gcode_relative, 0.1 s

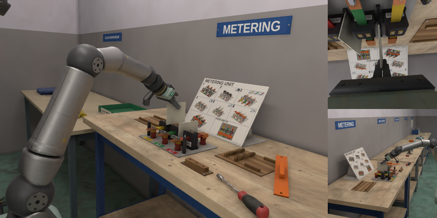R 687 202 155, 76 0 -65, 0 100 0, 2. Base. Camera -48 -696 385, 58 79 -21, 81 -58 4

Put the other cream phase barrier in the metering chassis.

G91 G1 X-0.1 Y0.5 Z-12.3 A0.0 B0.0 C0.0 S0.2
